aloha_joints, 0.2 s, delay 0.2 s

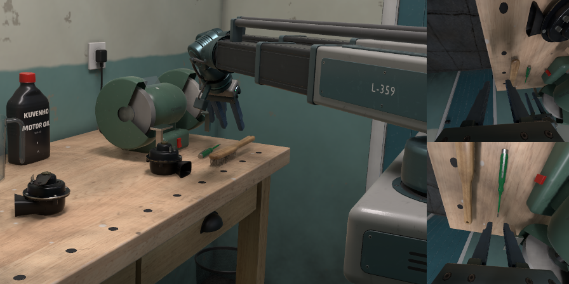R joints 30 199 199 -17 -77 56, 755 -652 971, 5 -35 -93, 99 11 0, 24. L joints -38 153 154 32 -67 -59, 606 -419 1008, 0 -63 -78, 100 0 0, 34. Torso joints 706. Camera 13 922 1289, 42 -88 -22, -90 -44 4
[-0.668, 0.153, 0.154, 0.566, -1.172, -1.024, 0.43, 0.519, 0.199, 0.199, -0.296, -1.352, 0.970, 0.31, 0.706]

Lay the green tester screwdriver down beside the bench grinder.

done
